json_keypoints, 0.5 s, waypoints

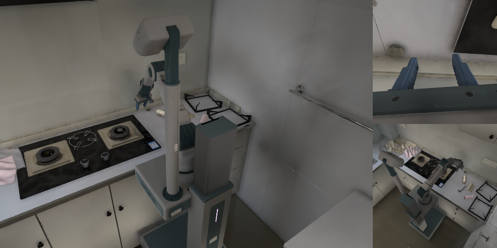R 753 -92 70, 37 8 -92, -19 98 0, 54. Base. Camera -724 539 996, 68 -47 -56, -56 -83 2
{"arm": {"points": [708.6, -101.5, 180.8, 760.3, -128.6, 69.7, 746.5, -56.2, 70.0]}, "base": [0.0, 0.0, 0.000]}

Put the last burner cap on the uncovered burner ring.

{"arm": {"points": [751.1, -168.6, 151.4, 800.7, -205.6, 42.2, 801.9, -132.0, 42.7]}, "base": [0.1, 0.0, 0.000]}
